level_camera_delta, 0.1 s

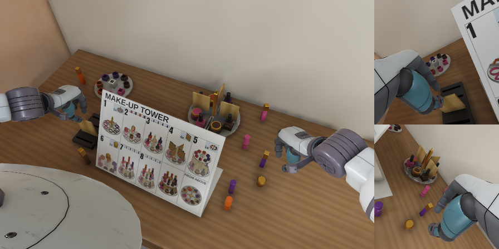R 277 755 425, -1 100 0, -19 0 98, 14, tips 22 34 153, 23 82 155, 9 54 93. L -390 786 634, 4 99 11, -21 12 -97, 4, tips 21 -40 153, 24 -76 154, 9 -54 92. Base. Camera 923, -1 80 60, 100 1 0

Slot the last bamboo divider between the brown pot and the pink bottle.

R501500501500500500499t500500500i500500500m500500500 L499502499500500500500t500500500i500500500m500499501 B500500500
